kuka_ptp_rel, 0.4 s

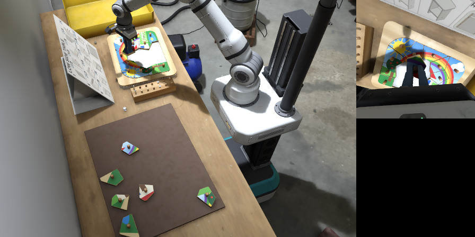R joints 47 38 89 0 53 -72, 465 -435 994, 0 0 -100, 42 -91 0, 11. Torso joints 543. Base. Camera 652 827 2078, -20 -56 -80, -94 34 -1

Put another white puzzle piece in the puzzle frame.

PTP_REL {A1 3.57, A2 4.88, A3 -2.92, A4 -0.01, A5 -1.77, A6 -19.39}
GRIP(0.4)
